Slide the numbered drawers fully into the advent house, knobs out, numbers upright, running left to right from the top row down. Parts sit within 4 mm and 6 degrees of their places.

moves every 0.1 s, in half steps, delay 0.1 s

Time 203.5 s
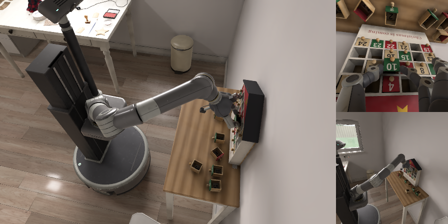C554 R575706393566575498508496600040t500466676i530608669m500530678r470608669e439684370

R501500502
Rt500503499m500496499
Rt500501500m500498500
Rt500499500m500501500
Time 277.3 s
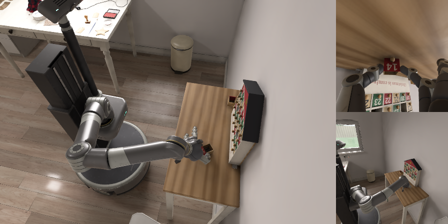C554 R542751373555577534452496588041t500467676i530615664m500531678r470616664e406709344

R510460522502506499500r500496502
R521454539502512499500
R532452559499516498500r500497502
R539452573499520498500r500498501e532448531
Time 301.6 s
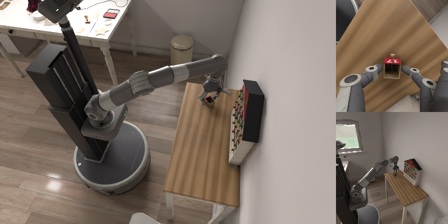C554 R558751456500600500588500548051t500462676i530624657m500536678r470624657e467679420

R495466504490498491500
R494472508481496483500
R493482511475496477500
R493494511474496475500e463464515
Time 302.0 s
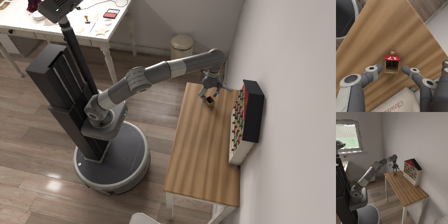C554 R558744457507599492587498550051t500462676i530625657m500536678r470624657e463674423

R490500512474496475500
R492502507474496475500
R491502512473498473500
R491502512473498473500
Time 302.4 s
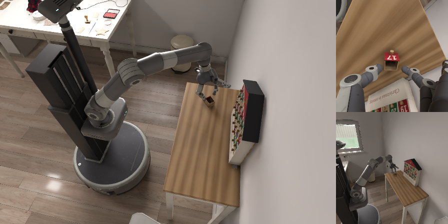C554 R556744459526593473584492553051t500462676i530625657m500536678r470624657e455667427

R490502514474498475500
R491502512474498475500
R493504509477498476500
R494502506483500483500
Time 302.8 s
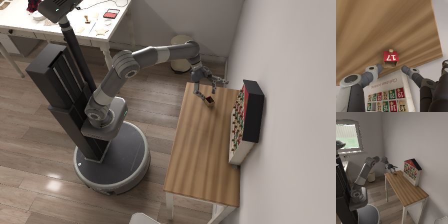C554 R555744461544579457581486556051t500462676i530625657m500536678r470624657e449662434

R497502503490500491500
R499502503497500497500
hold
hold
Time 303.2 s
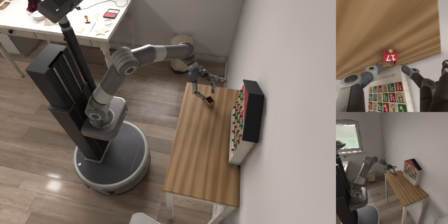C554 R554744462551571451580483558051t500462676i530625657m500536678r470624657e448662437

hold
R501514497
R501530496
R501536497
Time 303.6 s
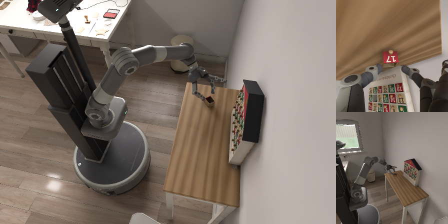C554 R554747462550571451580483558051t500462676i530625657m500536678r470624657e448662437

R500532500t500504500m500495500
R500520500t500505500
R500508500t500505500m500495500
Rt500505500m500494500
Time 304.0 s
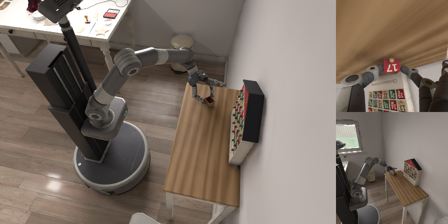C554 R555752462550571450580483558044t500465676i530625657m500532678r470624657e451664437

Rt500501499m500497499
Rt500503499i500495504m500494498r500498502
Ri500493506r500495504
Rt500504499i500493506m500494499r500493506
Ri500492506r500494505
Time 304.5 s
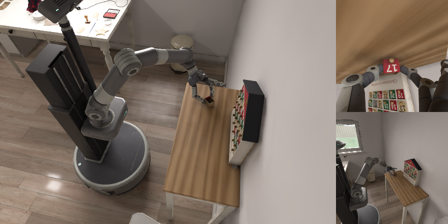C554 R555752462550571451580483558041t500466676i530621660m500531678r470623659e451664437

R500498500i500492506r500493505
R499484498i500492505e497498492
R500470494500498500500i500494504r500496503
R501464474500492500500r500495503
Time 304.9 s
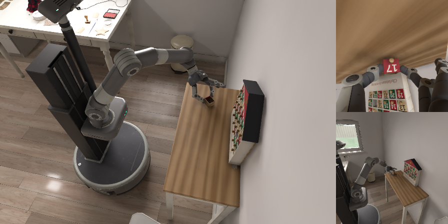C554 R555751462550571451580483558041t500466676i530612667m500531678r470614666e451664437

R503462454500484500500
R503462427500476500500
R504464409499470498500
R503464403499468498500i500499501r500499501
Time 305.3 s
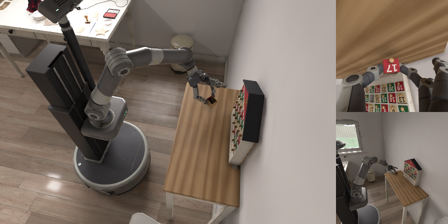C554 R555743452556571457573484567041t500466676i530609669m500531678r470609669e441658431

R502466406500468500500
R503468408500470500500
R504468411500470500500
R504472422500472500500
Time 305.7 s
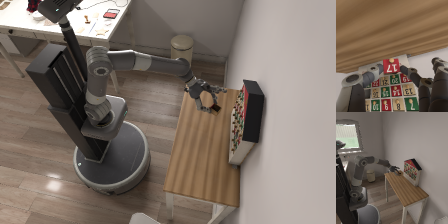C554 R556736431565570471554484583041t500466676i530608670m500531678r470608669e423651425

R504476433499478498500
R504478439499480498500
R504478439500480500500
R504480439500480500500
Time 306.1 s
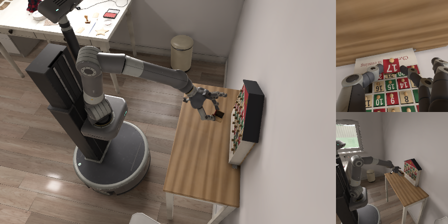C554 R557730416570569483537484591041t500466676i530608670m500531678r470608670e416649422

R504480441500480500500
R502480442499480498500e493508450
R504478435499478498500e493514439
R506476428499476498500
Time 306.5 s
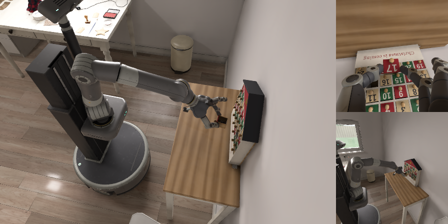C554 R558725402572569494523484596041t500466676i530608670m500531678r470608670e413651412

R506474421500474500500
R505474426500474500500
R512480438499478498500
R520490461499488498500
